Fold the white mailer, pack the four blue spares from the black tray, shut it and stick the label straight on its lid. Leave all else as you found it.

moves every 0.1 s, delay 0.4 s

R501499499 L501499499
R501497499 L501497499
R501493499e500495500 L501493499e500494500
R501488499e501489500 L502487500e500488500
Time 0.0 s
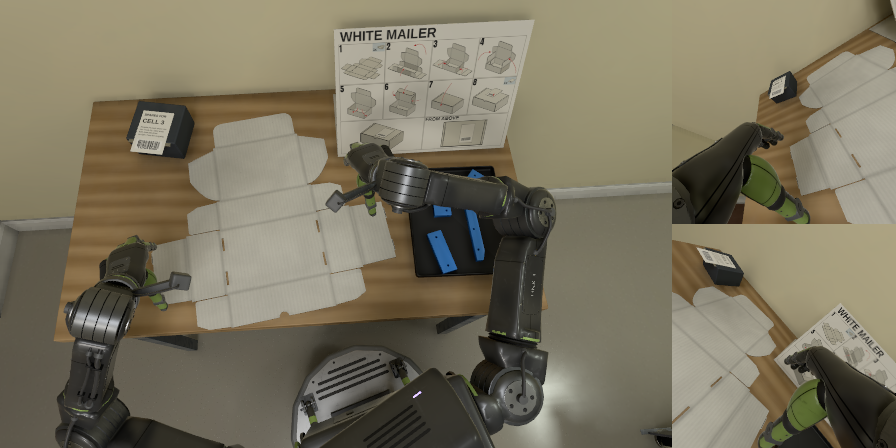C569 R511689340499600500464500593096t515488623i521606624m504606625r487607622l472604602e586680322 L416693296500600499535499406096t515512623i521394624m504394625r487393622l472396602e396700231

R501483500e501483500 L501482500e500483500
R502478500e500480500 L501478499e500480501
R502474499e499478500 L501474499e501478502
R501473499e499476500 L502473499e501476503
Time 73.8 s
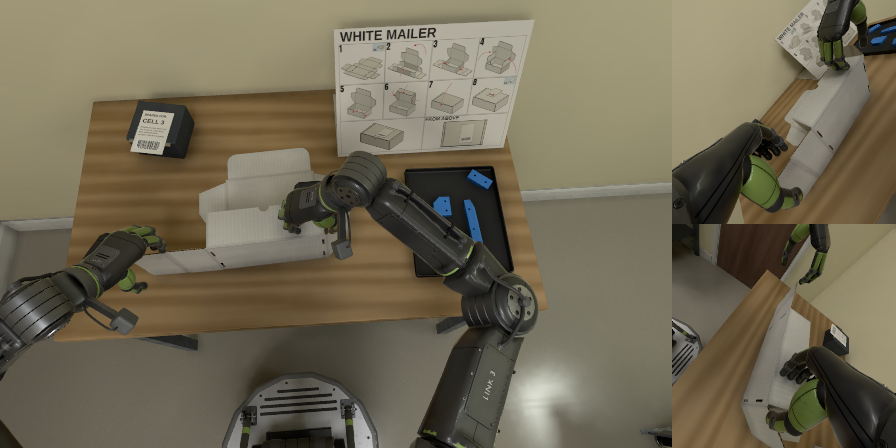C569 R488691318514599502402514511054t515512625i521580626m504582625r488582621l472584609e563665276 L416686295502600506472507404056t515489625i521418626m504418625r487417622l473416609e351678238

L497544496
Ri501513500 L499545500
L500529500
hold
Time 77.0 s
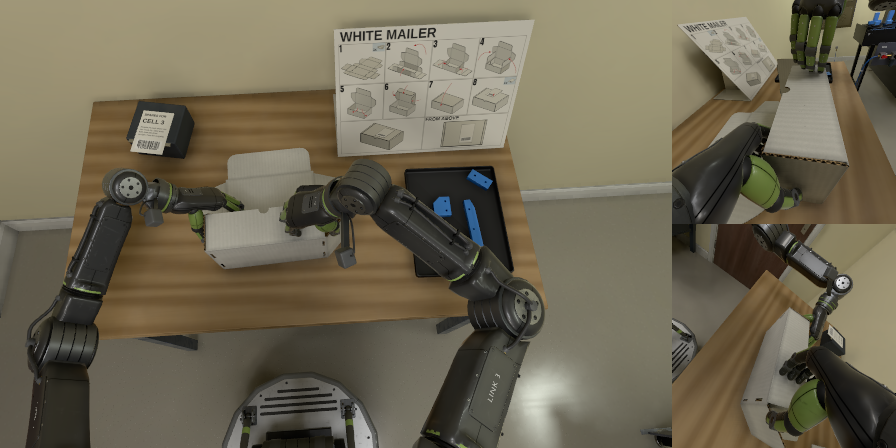C569 R489691317513599506401512511054t515512625i522581626m504582625r488582621l472584609e565666275 L441717324526586457416498446058t515489625i521415625m504418625r487417622l473416609e383688263

Ri501516499 L502501495t505494500i500502500m500501500
Lt506496500i501500500
Lt505497500i500499500m500499500
Ri501517499 Lt506494500
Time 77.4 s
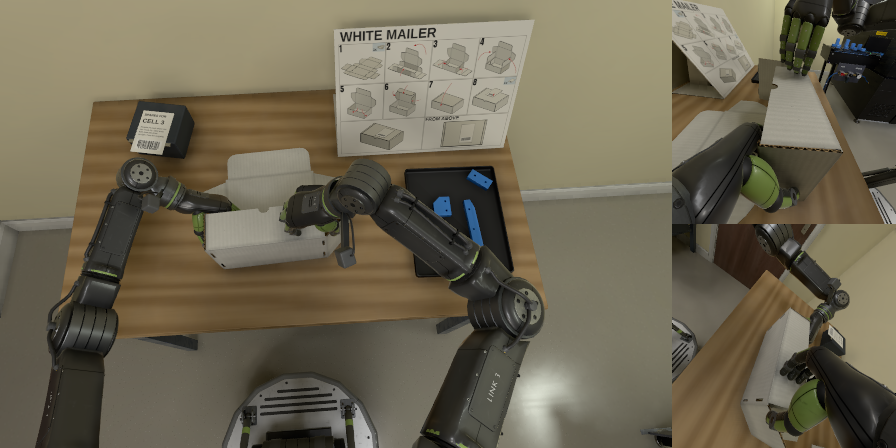C569 R489691317513599506401512511054t515512625i521581626m504582625r488582621l472584609e565666275 L442719319524574437408496460051t512486624i520419625m504420625r487422622l473420609e392685268

L500500498t505483498i500506500m500502499
L498501498t506471495i500513499m500506499
Ri501517499 L498501498t506465491i500517497m500508498
L498500498500500500500i500514498
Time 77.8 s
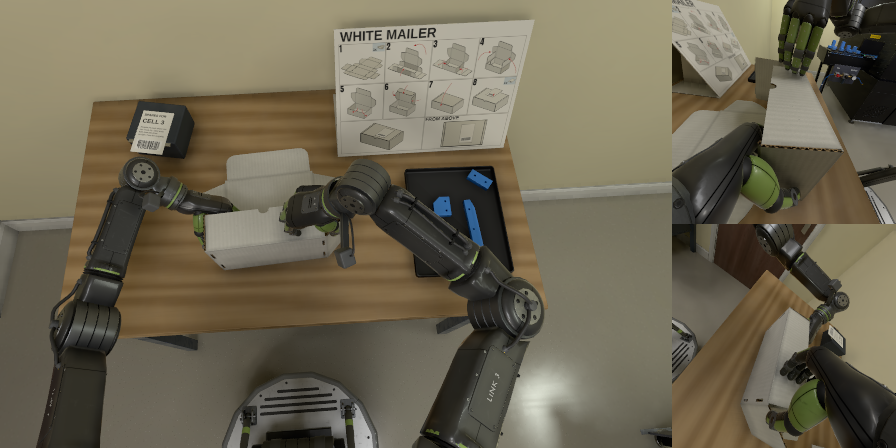C569 R489691317513599506401512511054t515512625i521581626m504582625r488582621l472584609e565666275 L442719318523573436408496461053t513487624i520419625m504421625r487423622l472421609e394684269

L500499499t506465489i500515497m500509499r500506500l500507500
L501499500r500507500l500508500
Ri502518499 Lt506468489i500511497m500507499r500508500l500508500
Ri503518499 L503498500i500507498
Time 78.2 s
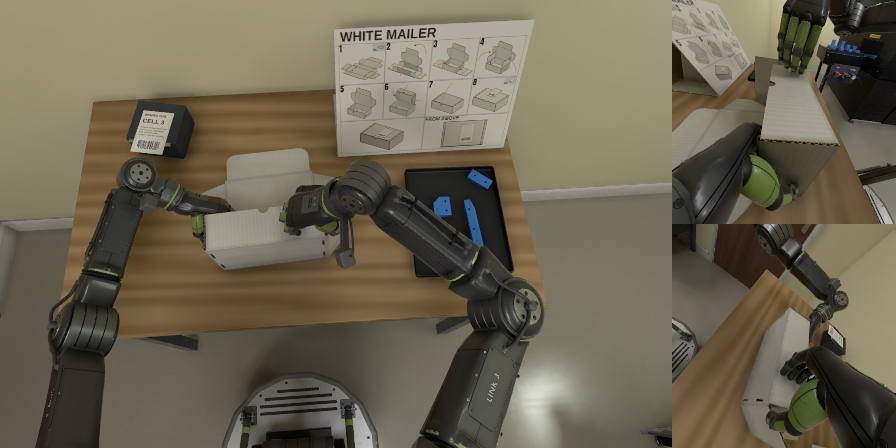C569 R489691317513599506401512511054t515512625i520581625m504582625r488582621l472584609e565666275 L440719318523573436408495462036t514479624i520429624m504427624r487423622l472421609e393685269

L502498500
Ri503519499 L502498500m500501500
R501512498 L503498501t505471489i500508499m500505500r500505500l500505500
L503498501i500509498m500506500
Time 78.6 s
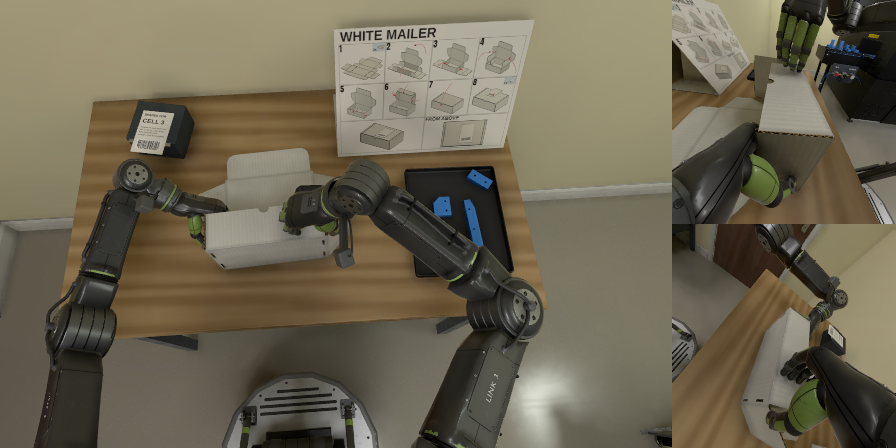C569 R489691317513599506401513512054t515512625i520581625m504582625r488582621l472584609e565666275 L438720317523573436408496462020t515471623i520438623m504436623r487431622l472429609e392685268

L502498501t505471488r500505500l500505500
L502498500
L502498501i500502499
L501499501i500501500l501504499
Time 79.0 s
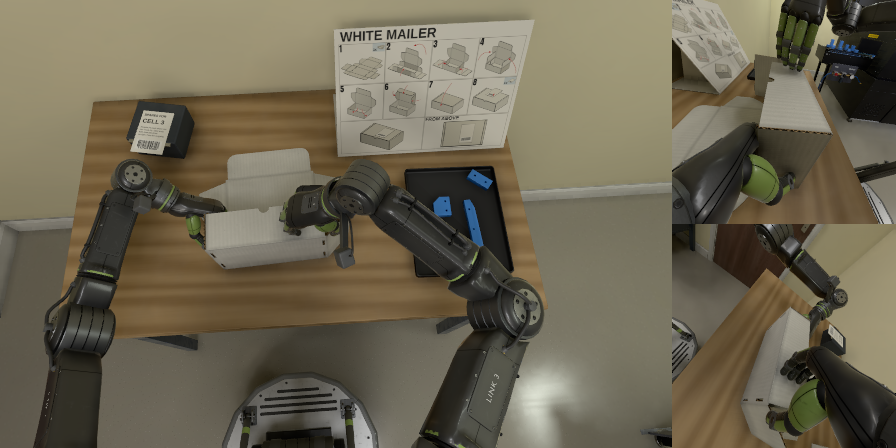C569 R489691317513599506402513512055t515512625i521581625m504582625r488582621l472584609e565666275 L437720317523573436408495462012t515467622i521441623m504438623r487435622l472433609e392685268

Ri502519500 L500499501t505471488i500504500m500505499r501505498
L500499501l500504499
L500499501l500503499
Ri502518499
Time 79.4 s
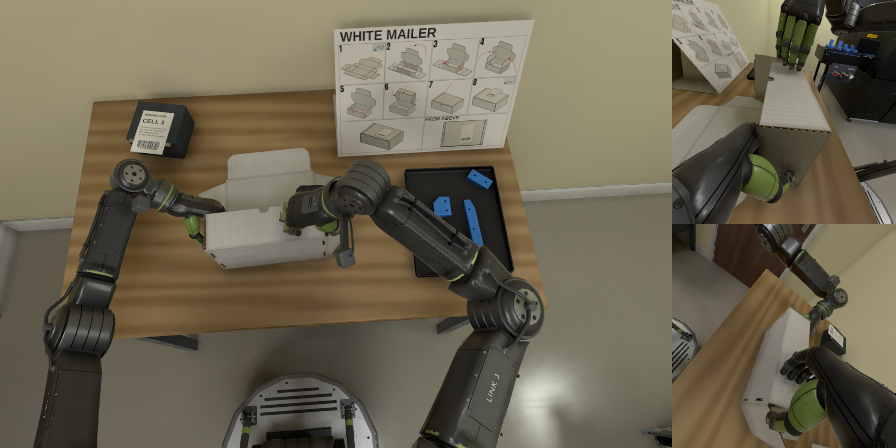C569 R489691317513599506401513512055t515512625i521582625m504582625r488582621l472584609e565666275 L437720317522573435407495463007t516465622i521445622m504441623r487438622l472434610e391685268

Lm501505498
hold
Rt500505500i501506500m500495500r500495500l500496500 Lt504472487
Ri500499500 Lm500506497
Ri500497500m500495500r500495500l500496500
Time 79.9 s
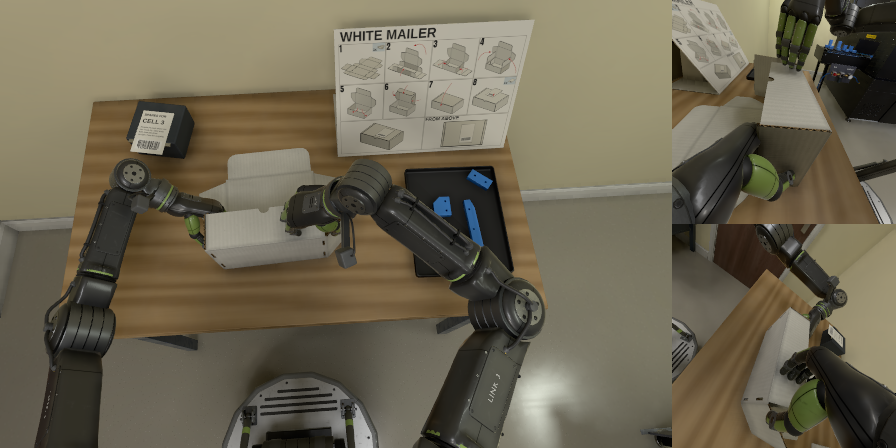C569 R489691317513599506401512512055t515512625i521582626m504582625r488582621l472584609e565666275 L437720317523573435407496463005t516464623i521445623m504442623r488438622l473433609e392684268

Rt500504500i500495500m500496500r500496500l500496500
Rt500503499i500499500m500499500
Rt501510498i500495500m500497499
Rt501517496i500491499m500495499 Lm500507497
Rt501515497
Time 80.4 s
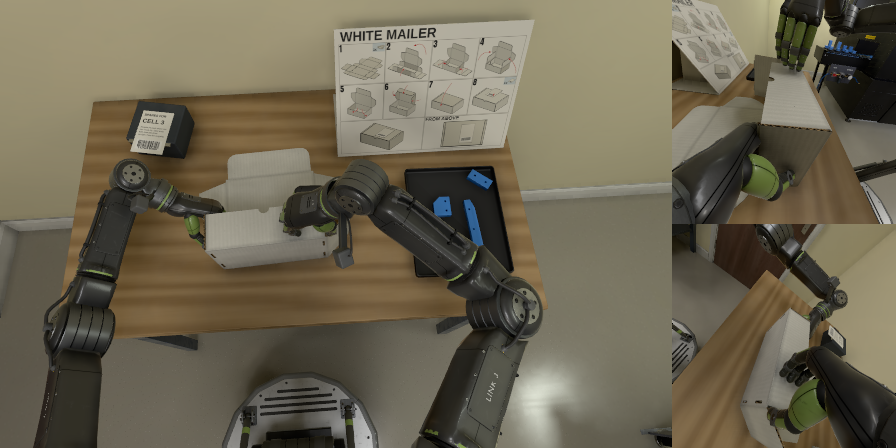C569 R488691317513599506401512511045t515517625i521578625m504577625r488577621l472580609e565666275 L436720317523573435407496463005t516464623i521445623m504442623r488438622l473433609e392685268

R506509500t499493502i500499501m500501501 Li499504499
R508494500t499487503
R509477500i500499502 Lt504473488m501507496
R505469499501502499500 Lt504472487i500507497m501510495l499503500
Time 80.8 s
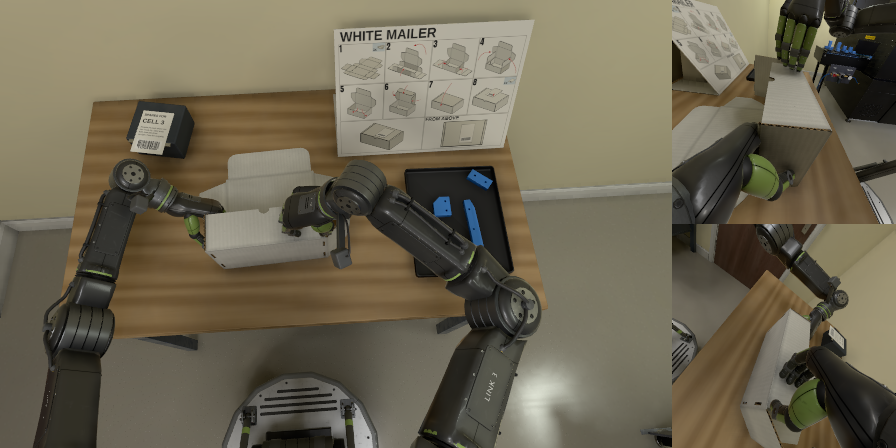C569 R487691317513599506401512511029t516530622i521575624m504572624r488575621l472577609e564666275 L436719317523573436407497463005t516464623i521445623m504442623r488438622l473433609e391685268

R501473496501503501500 L499499497501499501500t503473488i500510497m501511496l500501500
R498484494501504502500i500500499 L499497493507500501500t502474488i500511496m500511496
R496493494501506504500 L500495489514502501500l500501500
R495499494502507504500 L501494488517503500500
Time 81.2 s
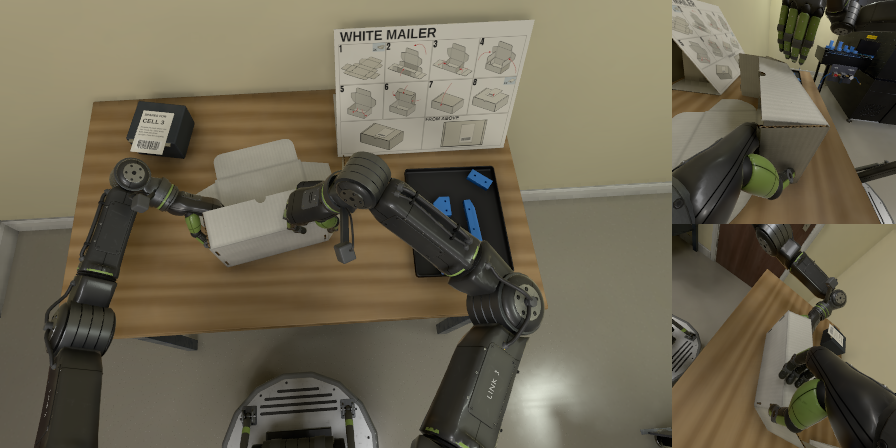C569 R490685317515599505402515512039t515520624i521574626m504574625r488575621l472577609e564664276 L437720318523573436407496462004t517461623i520443624m504441623r488439621l473436609e391685268

R495501494502507504500e506502496 L501494489518503500500
R495501494502507505500e507503495 L501495490518503500500t499480491i499507497m500508496
R495501494502507505500e505504496 L501497490518503501500t498482493i500506498m500507497
R495501494501506505500e505505496 L501498490517504501500t497483493
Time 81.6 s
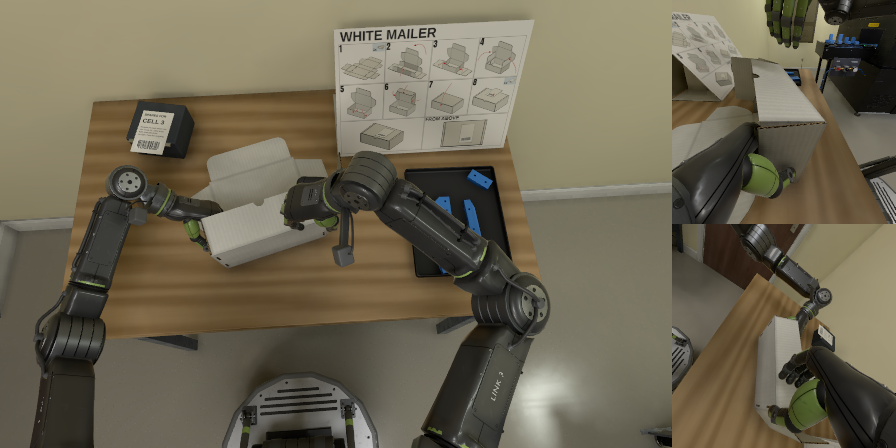C569 R489680316512599505402510519039t515520625i521574625m504574626r488575621l472577609e565661276 L437719315521582446407501464004t518462623i521443624m504443623r488441621l473437609e386688264

R495502494501506505500 L501498491517504500500m501506497
R495501494502507505500 L501500493518504500500
R495501493502507504500 L500501494518504501500t496483493i499508497e487504485
R495501493501507504500 L499502495517503501500t496481492m501507497
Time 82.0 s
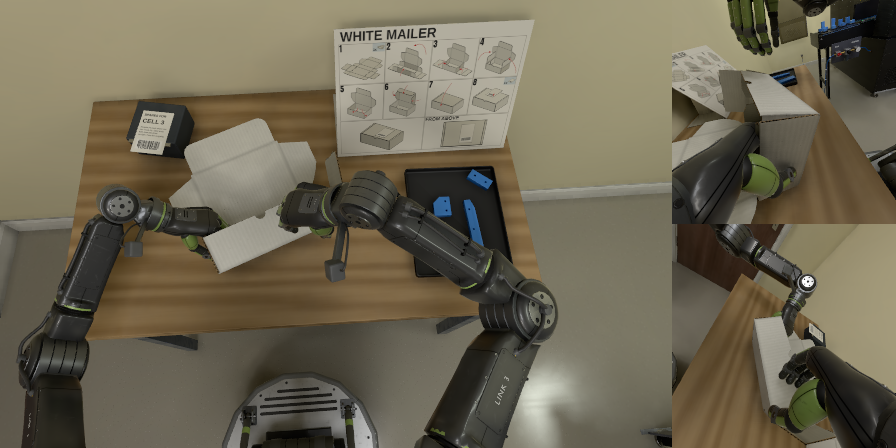C569 R487681313506600507405503530040t515520625i521574625m504574626r488575621l472577609e568662273 L437718312519593469405509470003t519462623i521442625m504444623r488442620l472437609e378693256

R495501494501507505500 L499504495517503501500t495481492
R495501494502507505500 L499506497518504501500
R494502494503507505500 L499507498518504502500t496478491i500510497m500508496
R492505494503508505500 L498508500517504502500t496476489i500512496l500501500
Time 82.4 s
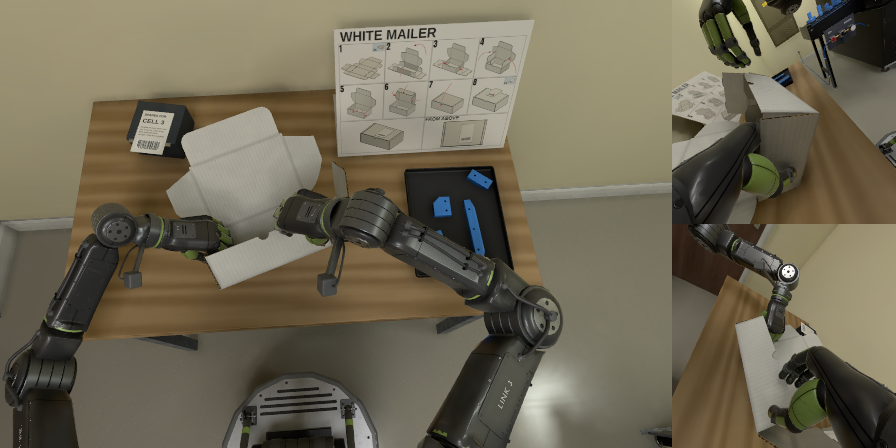C569 R484682311500600509408496539040t515520625i521574625m504574626r488575621l472577609e571664271 L437718310516598494403515479003t519462623i521442625m504444623r488442620l472437609e372696250

R490507494504509505500 L498510502517504502500t497474488i500512495m500510495r500501500
R487511494506511505500 L497511503517504502500t497474488i499514494m500512494
R484513494507512505500 L497511503517503503500l500501500
R482515494507513505500 L497512505517503503500
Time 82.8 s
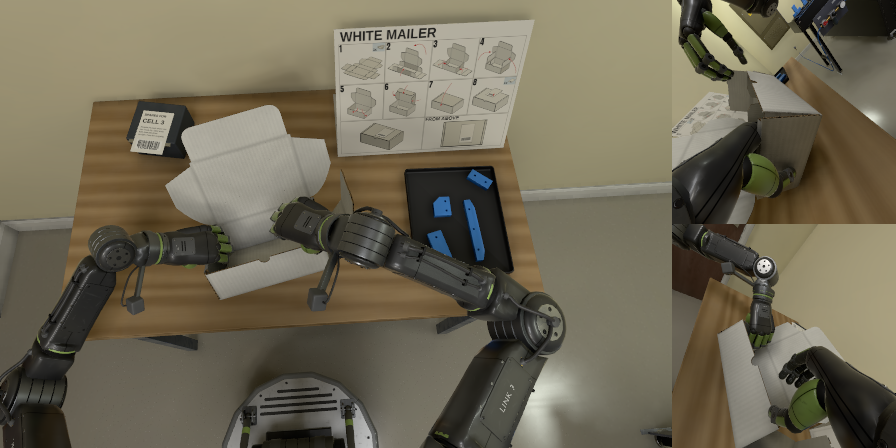C569 R481683309493599513414488549040t515520625i521574625m504574626r488575621l472577609e573667270 L437720310515597519402517489003t518461623i521442625m505444623r488442620l472437609e368699243

R481516494508514505500 L497512507517504503500
R480516495509514506500 L496512509517504502500
R482514495508513505500 L496512509516503502500t497475488m502513493
R489508496505508503500 L498508505509501502500
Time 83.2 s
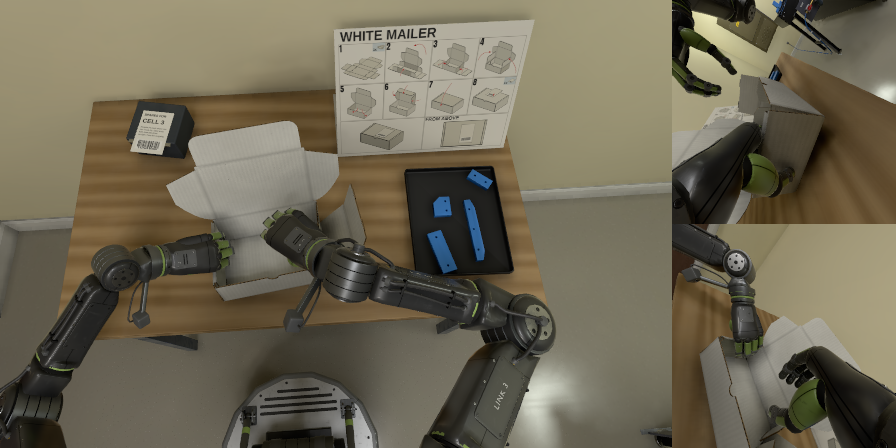C569 R475688307489597523425477562040t515520625i521574625m504574626r488575621l472577609e571672269 L436724313513589543401515499003t517461623i520442625m503443623r488443620l473439609e365702236

L499505501503500501500
R501500500501501500500
R501499501e501497501
hold
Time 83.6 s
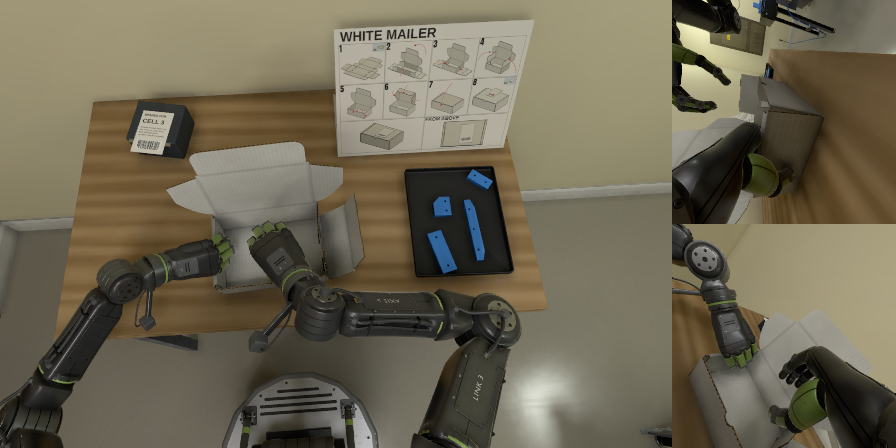C569 R467695306488592536440464572040t515520625i521574625m504574626r488575621l472577609e562682271 L435727317513576563401511507003t516461623i520442625m503443623r488442620l473439609e364704230

hold
hold
Lt496476489m502514493r500502499
R501500499
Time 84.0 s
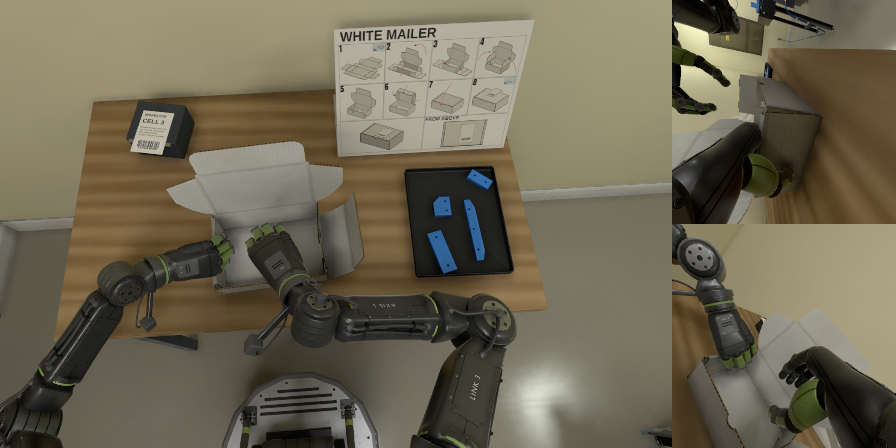C569 R467695306488592538442463572040t515520625i521574625m504574626r488575621l472577609e561684271 L435727317512576564401510507003t516461623i520442625m503443623r488442620l473439609e364705229

hold
R501500500
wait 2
R500499499
L500504501496500501500t495482493i501509497m503512494r500501500
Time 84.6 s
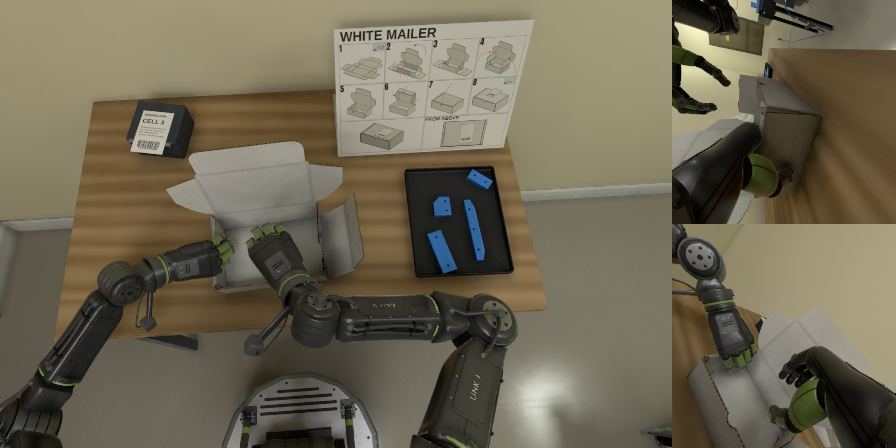C569 R467695306488592538442463572040t515520625i521574625m504574626r488575621l472577609e561683271 L435727317512576564401510507003t516461623i520442625m502443623r488443620l473439609e364705229

L500504501490500502500t496486495i501507498m503510496
R499500499 L501504501486499503500t496489496i501505499m502508497
R497501498501502501500 L501505501485499503500t497491497i500504499m501506498
R490506493503506502500 L501505500484499503500t498492497m500505498
R481513487507510504500 L502504500484498503500t500494498m500505499r500499500
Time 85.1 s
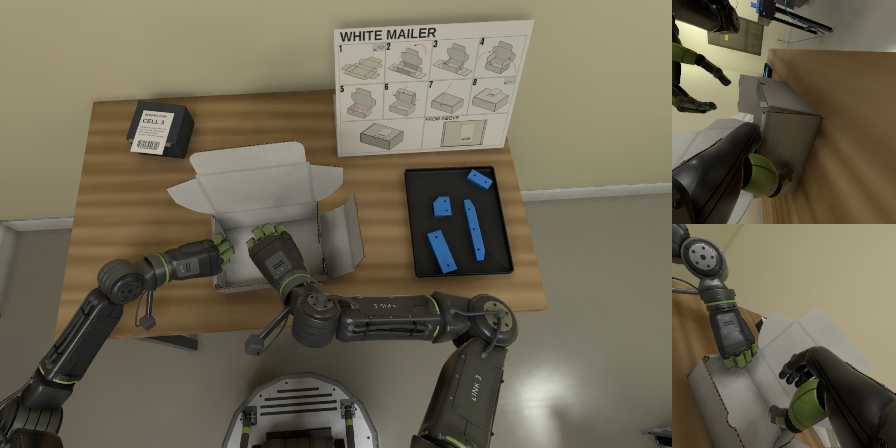C569 R467695306488592538442463572040t515520625i521574625m504574626r488575621l472577609e561683271 L435727317512578561401510507003t515461623i520442625m503443623r488443620l473439609e365704230

R474516483509513505500 L502504499483498504500t501494498m500504499
R472516481509515505500e452529500 L502504499483499503500t502494498i500504499r500499501l500499500
R472516482508513505500 L502504498484499503500i500503499r500499501
R472515486506509503500 L502503498484499503500t503494498m500503499
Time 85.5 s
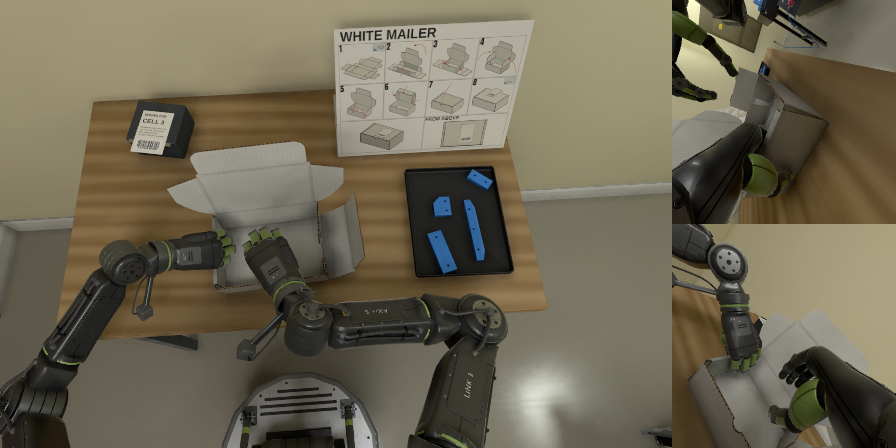C569 R464697304488590541447459574040t515520625i521574625m504574626r488575621l472577609e558686271 L435728317507590544400506503005t513462623i521441625m504443624r488443620l473439609e367701238

R472515489504506502500 L502502498487499503500
R473515493e470509496 L502502498493500502500t503494499m500502499r500501500
R479512495e480504498 Lt503494499
hold
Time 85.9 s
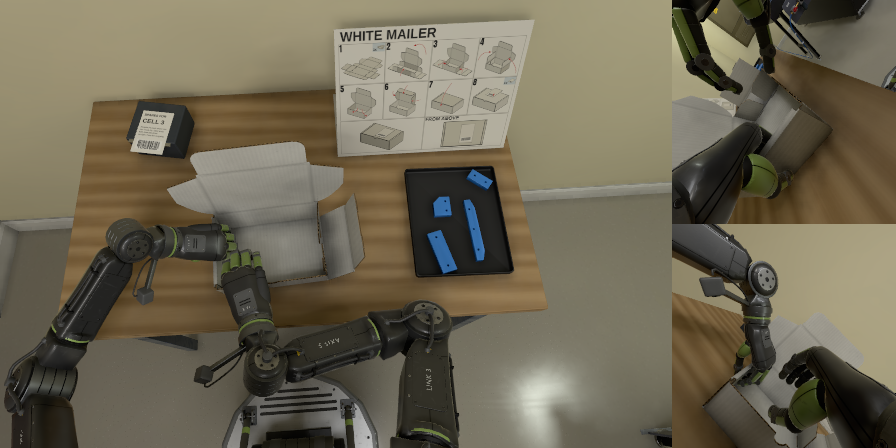C569 R452705297491584554465446577040t515520625i521574625m504574626r488575621l472577609e539698270 L435729317502597523400502501005t512463624i521441625m504443624r488442621l473438609e371699246

R499500499
hold
hold
hold
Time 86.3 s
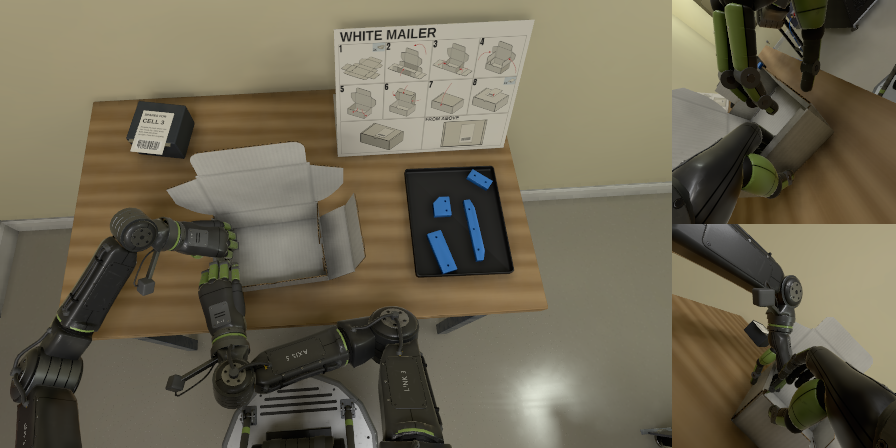C569 R442710295492582557469444577040t515520625i521574625m504574626r488575621l472577609e526703268 L435730316500599515400500500005t514463624i521441625m504444624r488442621l473438609e374697250

R501505499t500506500i500495500m500494500r500494500l500495500
R501511499t500502500i500500501m500499500l500494500 L501502498t503495498i500502499m500501500
R501513499t500506499i500498500m500498499r500494500l500494500 Ll500499500
R501511500t500505500i500495500m500494500r500495500l500495500 Lt502496499
R501508501500499500500t500504500m500495500r500495500l500495500
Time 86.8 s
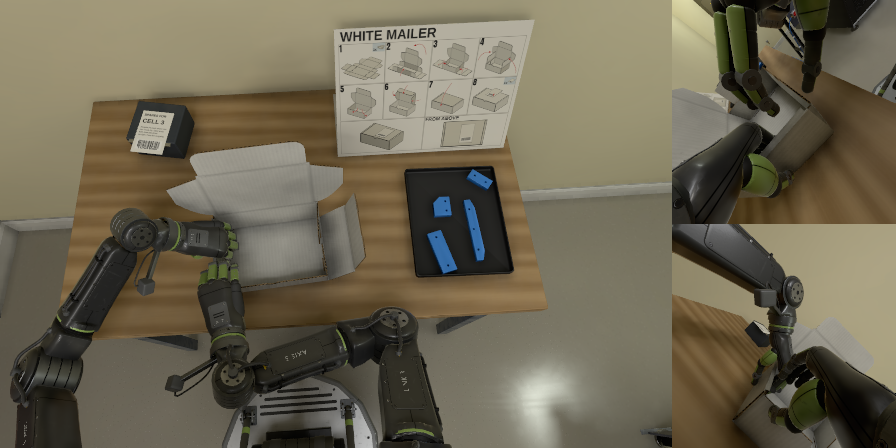C569 R442710295492582557469444577040t515520625i521574625m504574626r488575621l472577609e526703268 L435730316500599515400500500006t514463624i521442625m504444624r488443621l473438609e374697250

R501507501t500503500i500499500m500495500l500496500 Li500502500
R501509502t500501500i500498500m500500499 Ll500499500
R500511503t500505499i500495499m500500499r500499500
R500511504
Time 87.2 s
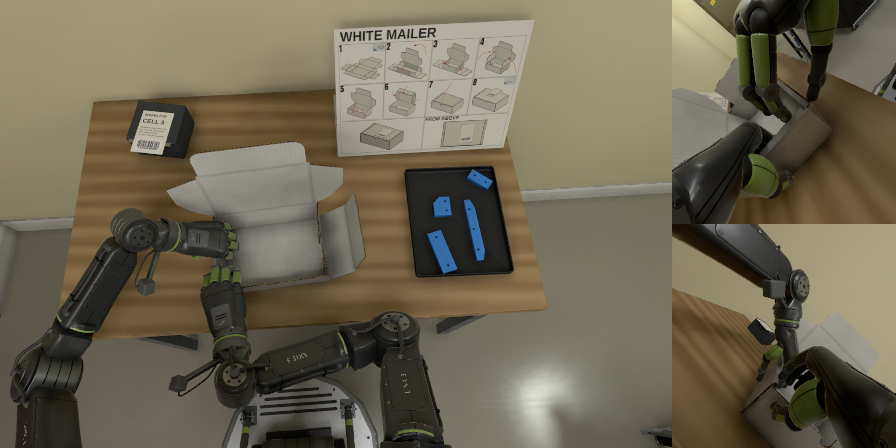C569 R441715295492582557469444577031t515525624i521572625m504570625r488568621l472570609e527705267 L435730316500599515400500500006t515463624i521441625m504443624r488443621l473437609e374697250

R501512504
R501512504t501503499
R501512504
hold
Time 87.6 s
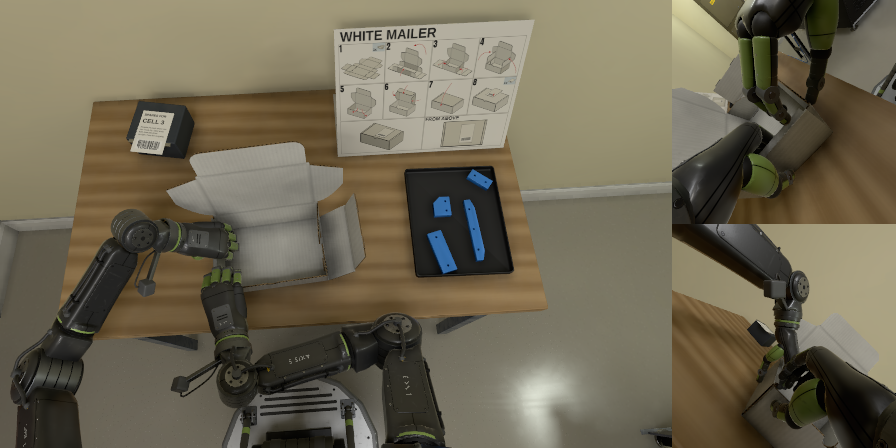C569 R441716295490581558469442575028t515527624i520573626m504566625r488564621l472566609e528705266 L435730316500599514400500500006t515464624i521441625m504443624r488443621l473436609e374697250

hold
hold
hold
R502512504 Lt501498500i500501500m500501500
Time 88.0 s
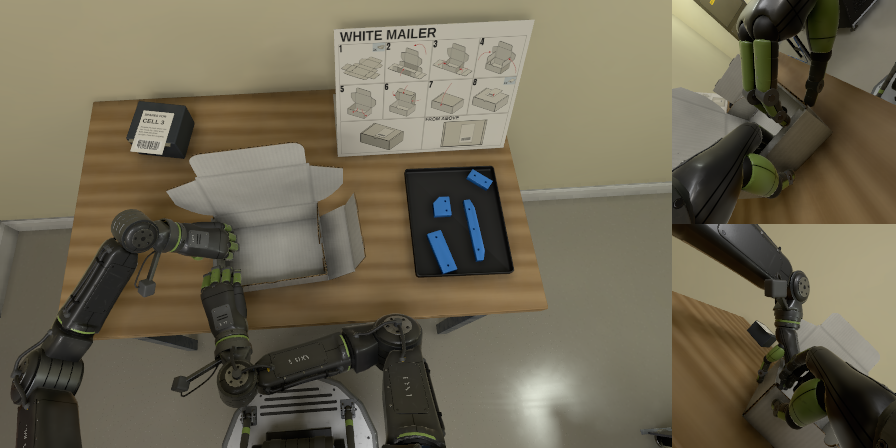C569 R441716296490580558469442575026t515529624i520573625m504566624r488564621l472566609e528706266 L435730316500599514400500500006t515464624i521441625m504443624r488443621l473436609e374697250

R502514504 Lt500499500i500499500m500501500
R502515503 Lt500502500i500498500m500498500r500498500l500498500
R502516504 Lt500503500i500497500m500496500r500496500l500497500
Ll500501500
R502514504i501490499 Lt500502500m500498500r500497500l500502500
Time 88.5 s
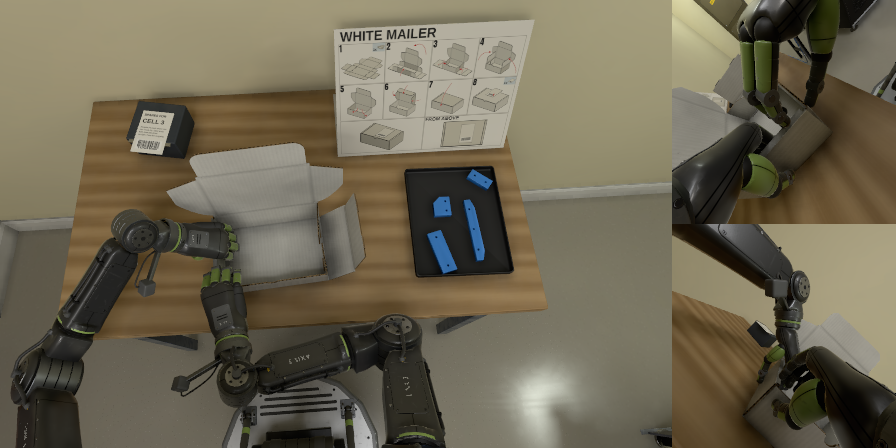C569 R441716296490580559469441575026t515529624i520574625m504566624r488564621l472566609e528706266 L435730316500599514400500500006t515464624i521441626m504443624r488443621l473436609e374697250

Lt500502500r500498500l500501500
Lm500499501
hold
hold
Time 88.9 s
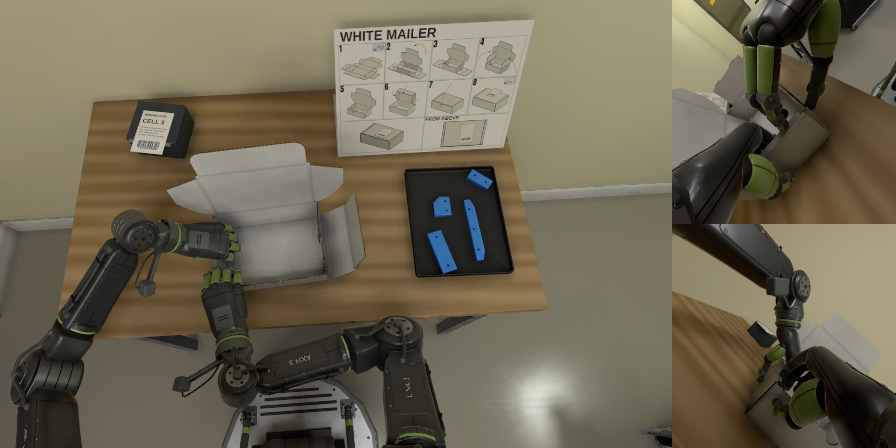C569 R441717296489580559469441574027t515530623i520577626m504566624r488564621l472566609e528706266 L436730315500599514400500500012t515466624i521438626m504440624r488439621l473434609e374697250

Lm500499500
hold
L500501502
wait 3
R502515504
R502516504
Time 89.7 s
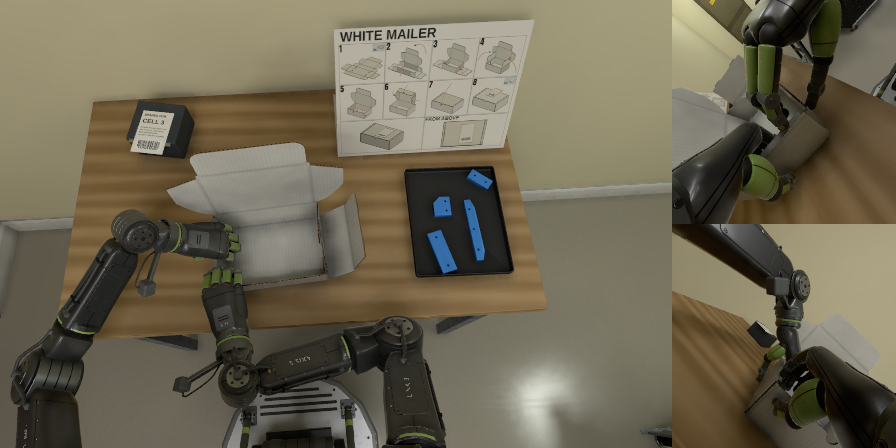C569 R441717296489580559469441574027t515530623i520578625m504566624r488564621l472566609e528706266 L436730316500599514400500500015t515468624i521438626m504438625r488437621l473435609e374697250

R502517504e501499500
R502518504 L500500502
R502518505
hold
hold
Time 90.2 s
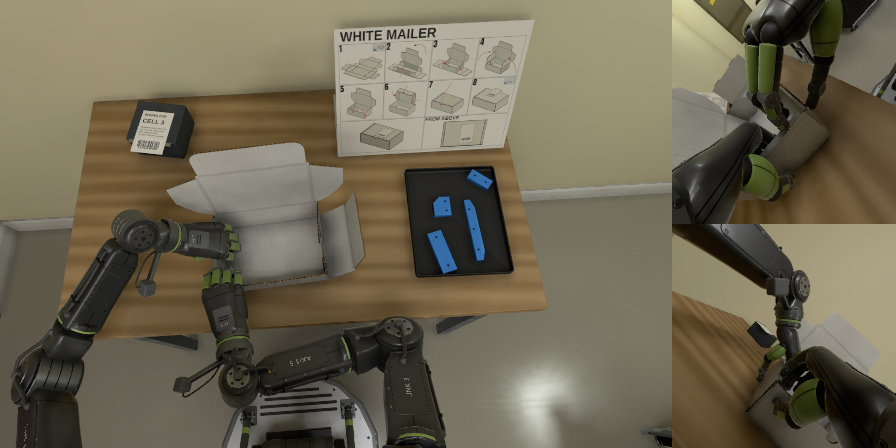C569 R441717295489580560469440574028t515530623i520579625m504566624r488564621l472566609e528706265 L436730316500599514400500500015t515468624i521438626m504438625r488437621l473435609e374697250

hold
hold
hold
hold
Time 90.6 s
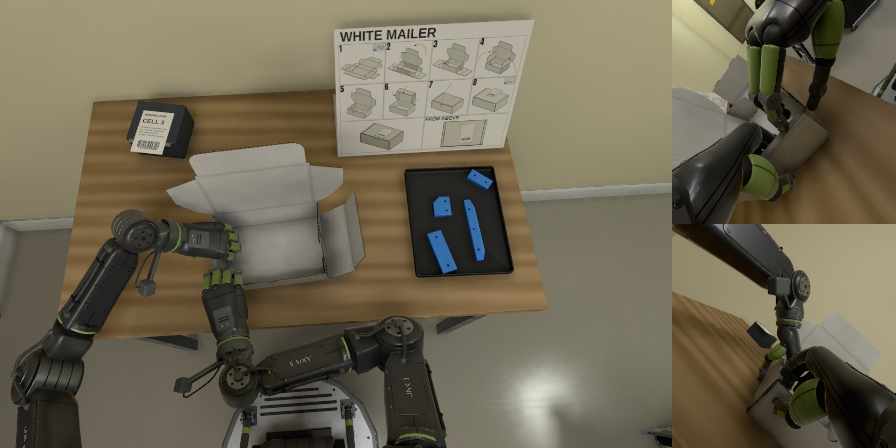C569 R441718296489579560469440574028t515531623i520581625m504566624r488564621l472566609e529706266 L436730316500599514400500500015t515468624i521438626m504438625r488437621l473435609e374697251

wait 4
Re501507493
Re501517483
Re500523476
Re499524472
Re497523471
Re496521470
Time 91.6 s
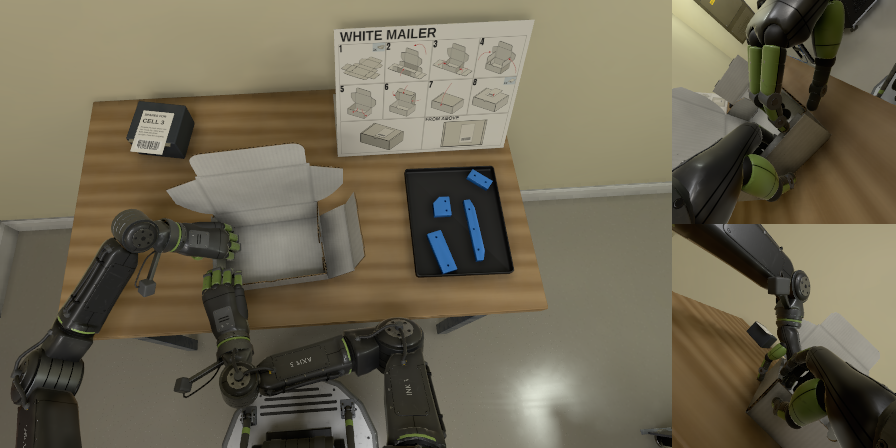C569 R441718296489579560469440574028t515531623i520581625m504566624r488564621l472566609e529707265 L436730316500599514400500500015t515468624i521438626m504438625r488437621l473435609e374697251

Re496515477
hold
hold
hold
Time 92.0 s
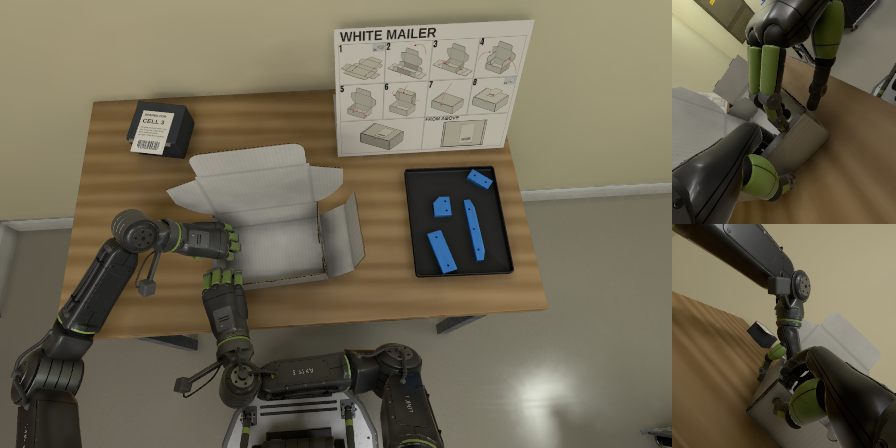C569 R441718295488579560469440574028t515531623i520581625m504566624r488564621l472566609e528716254 L436730316500599514400500500015t515468624i521438626m504438625r488437621l473435609e374697251

hold
Rt500499500i501487499r500501500 L501500501499499501500t500509500i500491500m500491500r500491500l500491500
R503514504t500493501i501491500m500506501r500507501l500506500 L502500500499497503500t500510500i500490500m500490500r500490500l500490500
R505501503t500485501i501498500m500512501r500511501l500512500 L503500500499497504500
R507486501t500483501i501500500m500514501r500516500l500513500 L503500500499497504500
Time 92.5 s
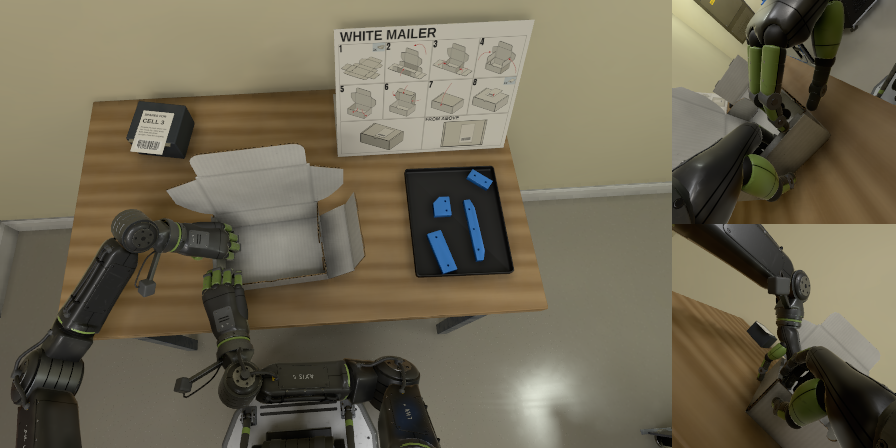C569 R441718295489579560469440574028t515531623i520581625m504566624r488564621l472566609e527720248 L436730316500599514400500500015t515468624i521438626m504438625r488437621l473435609e374697251

R510475501497499497500i499500500r500511500l501510500 L503499499499497504500
R514470501498495498500r500508499l500507500 L503497496499497503500
R522475503498490498500i500501500 L503497495499497503500
R527479507498486498500e541483516 L503498496499497504500
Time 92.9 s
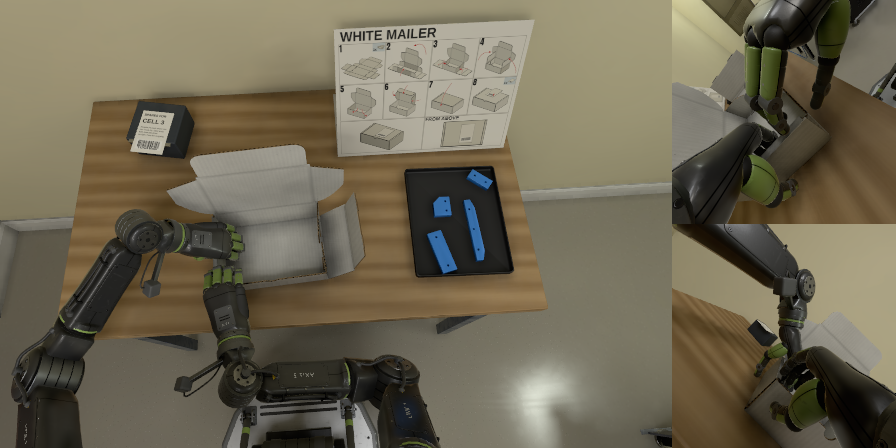C569 R442717296491581558468442575042t515521624i522580625m504575625r488572622l472575610e527720249 L436730315495599513400495497034t514478624i521428626m504428625r488428621l473426609e375697251

R531483510498484497500e551477516 L504498498499497504500
R533484512498482497500e557473512 L503499498499497503500
R533485512498482497500e559469507 L502503498499498502500
R533484512498482498500e559463504 L501505498
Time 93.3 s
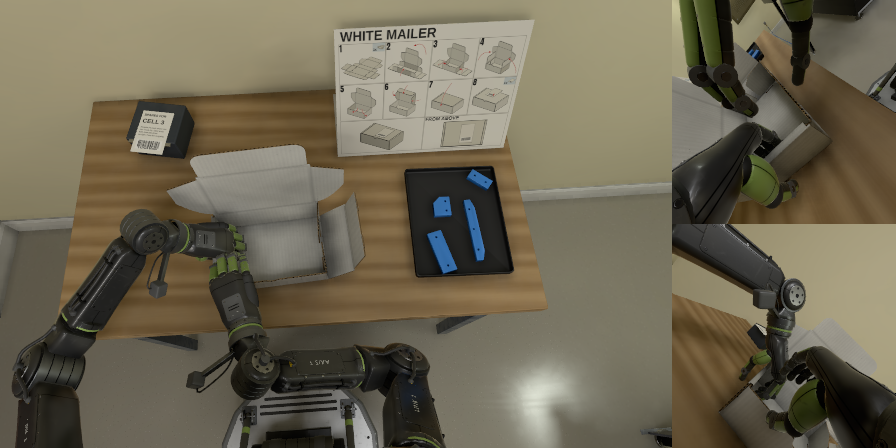C569 R449706297487583554458446573054t515512624i521582625m504581626r488582621l472584610e531717253 L436730315489599511401490492035t514478624i521428626m504428625r488427621l473425609e375696252

R532484511498481498500 L500507499
R532486512498481497500 L499509498
R534487514498482498500 L498509498
R535489515498482499500 Li501496501
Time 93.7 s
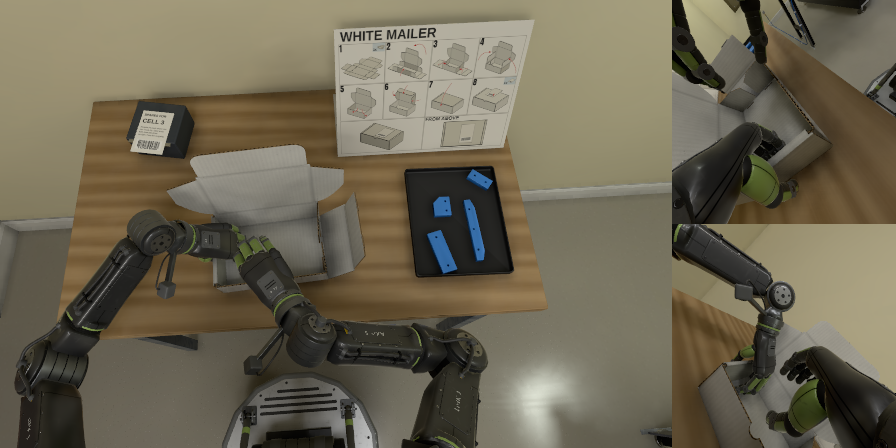C569 R462700303478585547438450561055t515512624i521582625m504581626r488583621l472584610e555705258 L438730314485599509402486489035t514478624i521428625m504428625r488427621l473425609e376696253

R536491515498484500500 Li501495501
R537494515499485501500e524479481 Li501494501
R538497515500486503500e513502480
R540499515501485504500e506511484 Li501493502
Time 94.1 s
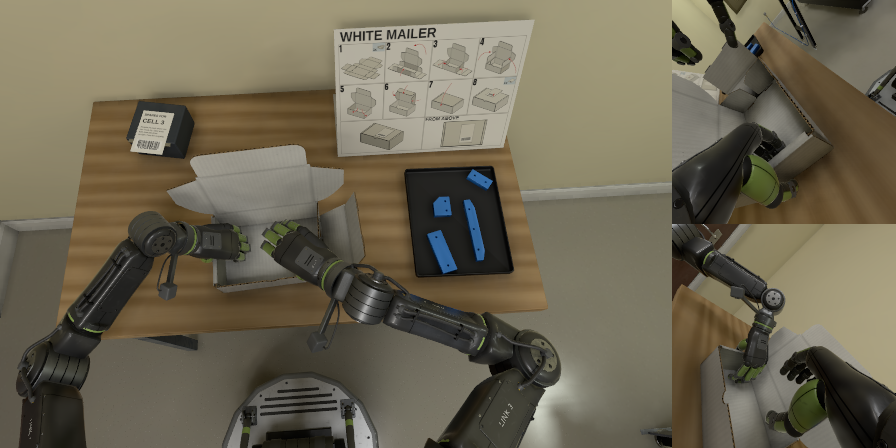C569 R477694308469587538422454542055t515512624i521582625m504581626r488583621l472584610e578686257 L438731314487599510401488489034t514478624i520431625m504428625r488427621l473425609e376696253

R543500516501484504500e501511491 Li501493502
R547499517501483505500 Li501492502
R547501517501482505500
R546504516501483505500 Li501491502
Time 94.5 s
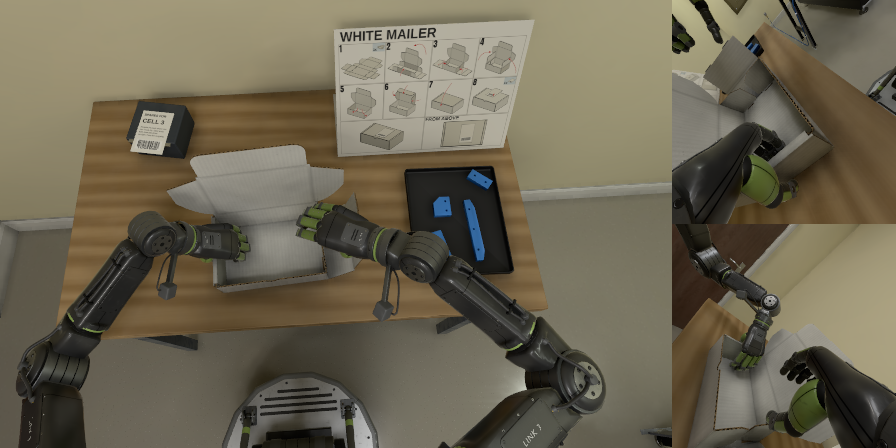C569 R493691314459586529416452524055t515512624i521582625m504581626r488583621l472584610e588677249 L438731314487599509401488489034t514478624i521431624m504428625r488427621l473425609e376696253

R541510514501485505500
R531522510501489505500 Li501490502
R521534506500493504500
R513546502499496504500 Li501489502
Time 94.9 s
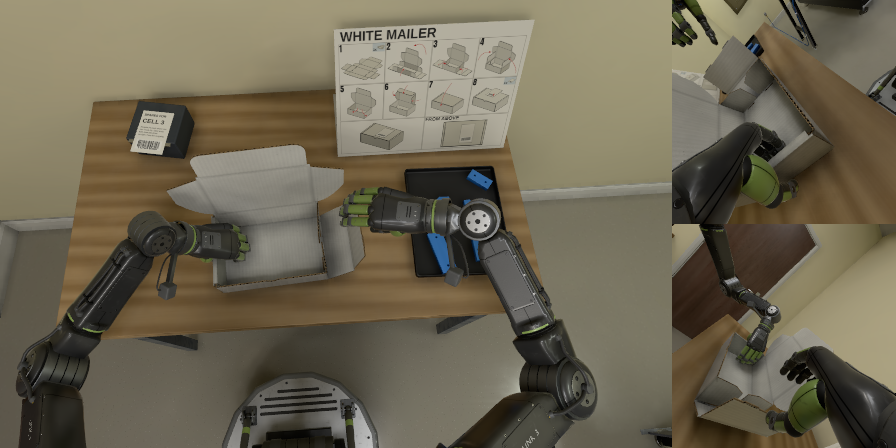C569 R514691321446582519417445501055t515512624i521582625m504581626r488583621l472584610e588681247 L438731314487599509401488489034t514478624i521430625m504428625r488427621l473425609e376696253

R506543500499498503500e489513503
R502524499499499501500e495506502 Li501488502
R499506499e499501501 L498509498
Li501487502
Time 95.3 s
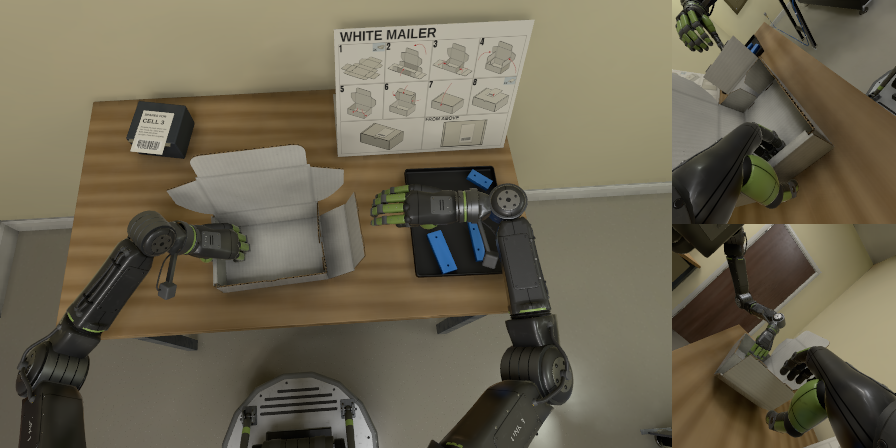C569 R527702326437576513423438489055t515512624i521582625m504581626r488583621l472584610e582685252 L438731314487599509401488489034t514478624i521430625m504428625r488427621l473425609e376696252

hold
Li501487502
Li501486502
R499499500
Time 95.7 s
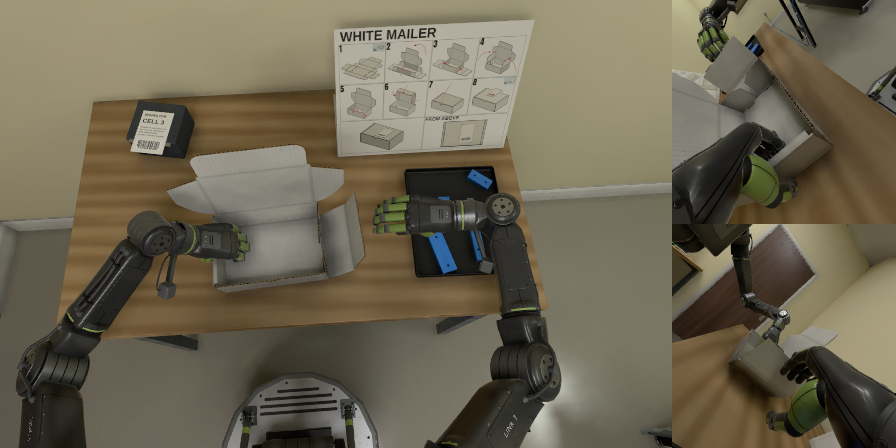C569 R528712325435575511424436489055t515512624i521582625m504581626r488583621l472584610e579689253 L438731314487599509401488489034t514478624i521430625m504428625r488427621l473425609e376696253

hold
Li501485502
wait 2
R481497498 Li501484501
R463496496500501500500
R455495494 Li501483501
R456494494e495505500 Li501483501
